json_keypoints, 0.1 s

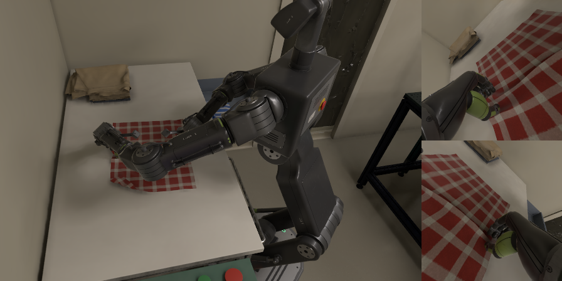R 383 118 815, 1 0 -100, 79 -62 1, 16, tips 15 32 124, 21 63 125, 4 63 125, -13 63 122, -28 66 110. L 571 306 815, 2 -1 -100, -70 71 -2, 29, tips 14 -25 124, 21 -70 125, 4 -69 125, -13 -69 122, -28 -71 110. Base. Camera -249 905 1759, 40 -63 -66, -81 -58 6
{"right": {"points": [381.6, 117.7, 935.3, 368.8, 128.9, 815.2, 397.2, 106.6, 815.5], "thumb": [15.1, 31.8, 124.1], "index": [20.8, 63.2, 125.4], "middle": [4.1, 62.7, 125.3], "ring": [-12.9, 63.3, 121.9], "little": [-27.6, 65.5, 109.5]}, "left": {"points": [568.7, 307.1, 934.9, 554.4, 323.2, 814.3, 588.5, 288.4, 815.5], "thumb": [14.4, -25.4, 123.8], "index": [20.9, -69.6, 125.3], "middle": [4.0, -68.7, 125.3], "ring": [-12.9, -68.6, 121.6], "little": [-27.7, -70.5, 109.6]}, "base": [0.0, 0.0, 0.000]}

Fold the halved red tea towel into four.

{"right": {"points": [381.7, 118.0, 933.2, 367.8, 129.9, 813.1, 398.1, 106.0, 813.4], "thumb": [15.3, 29.1, 124.7], "index": [21.3, 62.3, 125.5], "middle": [4.1, 63.5, 125.6], "ring": [-12.9, 62.6, 121.9], "little": [-27.4, 65.6, 109.5]}, "left": {"points": [567.4, 308.3, 930.1, 558.8, 318.1, 809.9, 580.3, 296.2, 810.4], "thumb": [16.4, -42.6, 119.8], "index": [20.9, -60.1, 123.3], "middle": [4.0, -64.6, 123.8], "ring": [-12.9, -63.6, 121.6], "little": [-27.7, -65.4, 109.5]}, "base": [0.0, -0.1, 0.000]}
